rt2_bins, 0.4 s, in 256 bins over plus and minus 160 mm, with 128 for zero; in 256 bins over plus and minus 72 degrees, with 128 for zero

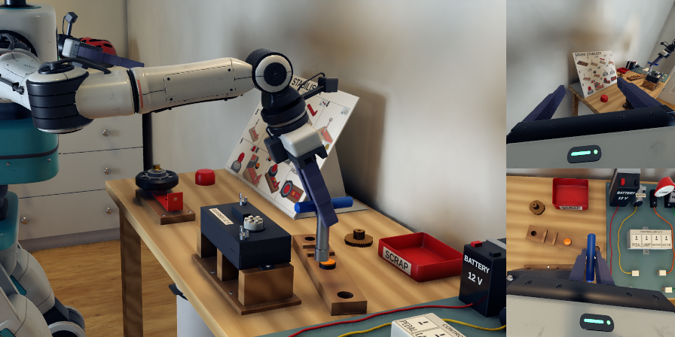R 543 -545 158, 40 1 -92, 0 -100 -1, 20. L 335 410 270, 80 -57 -17, -53 -81 24, 128. Base. Camera 122 -1586 560, 26 92 -28, 96 -27 2

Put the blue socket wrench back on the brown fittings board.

0 124 97 96 128 128 119 255 128 128 128 128 128 128 0 128 128 128
